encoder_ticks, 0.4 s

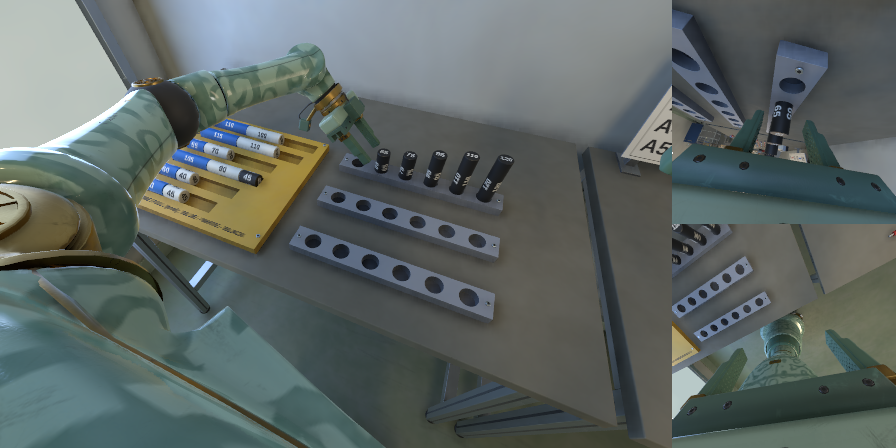R joints 139 29 -93 101 -95 122 -148, 399 -100 355, 0 0 -100, 0 -100 0, 110. L joints 78 51 -72 61 144 -82 -53, 610 313 64, 18 -67 -72, 97 26 0, 56. Torso joints 292. Base. Head 38 52. Camera 144 47 470, 49 38 -79, 61 -79 0
3624,2374,991,3198,965,3441,366,110,2932,2625,1230,2737,3688,1110,1444,56,292,0,0,2048,2479,2639

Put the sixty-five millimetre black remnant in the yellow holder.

3624,2374,990,3198,965,3441,366,110,2921,2616,1234,2731,3687,1118,1430,56,292,0,0,2048,2478,2639
